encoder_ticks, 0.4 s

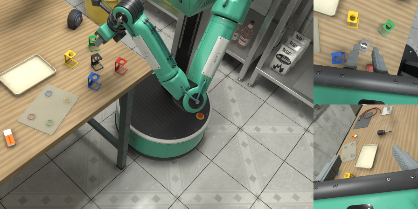R joints 20 50 -3 130 -117 61 21, 571 -268 259, 76 53 -38, 47 -85 -24, 110. L joints 38 16 -33 125 58 -110 173, 472 28 146, 13 -49 -86, -97 -26 0, 27. Torso joints 637. Camera 979 746 938, -48 -39 -79, -74 66 12
2279,2621,2018,3529,722,2743,2285,110,2479,2228,1676,3474,2710,800,4013,27,637

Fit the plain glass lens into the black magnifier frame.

2279,2621,2018,3529,722,2744,2286,110,2490,2207,1728,3486,2736,738,4010,27,637
